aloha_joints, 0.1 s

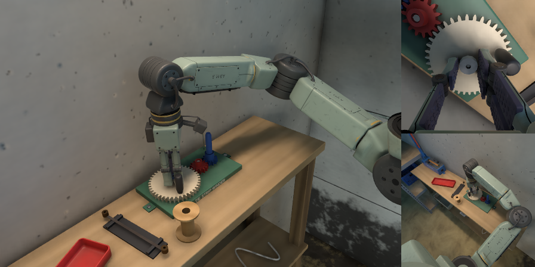R joints 14 106 -74 93 -73 104 -142, 638 294 52, 0 0 -100, -71 70 0, 27. Torso joints 533. Camera 121 677 552, 62 -58 -53, -71 -71 -6
[0.236, 1.852, -1.299, 1.625, -1.266, 1.816, -2.473, 0.23, 0.533]

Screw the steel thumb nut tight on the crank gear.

[0.236, 1.851, -1.299, 1.625, -1.267, 1.816, -2.475, 0.23, 0.533]
